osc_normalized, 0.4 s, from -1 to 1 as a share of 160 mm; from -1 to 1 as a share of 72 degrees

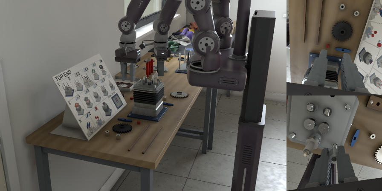R 299 11 201, 0 0 -100, 45 -89 0, 16. L 362 263 246, -1 0 -100, 100 0 -1, 27. Base. Camera -159 1514 694, 32 -88 -36, -94 -34 0

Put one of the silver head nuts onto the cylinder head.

[-0.003, -0.013, -0.108, 0.000, 0.000, 0.000, 0.99, 0.000, 0.000, 0.000, 0.000, 0.000, 0.000, 0.42, 0.000, 0.000, 0.000]
